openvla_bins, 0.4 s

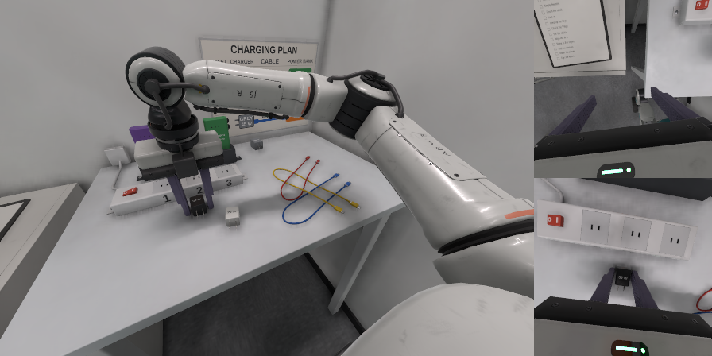R -155 62 404, -7 74 67, 90 -24 36, 39. L -413 105 123, 0 83 56, 85 -30 44, 128. Base. Head -32 34. Camera 292, 0 -83 -56

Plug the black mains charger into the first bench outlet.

128 127 128 77 142 108 78 128 128 128 128 128 128 255 128 128 128 128 128
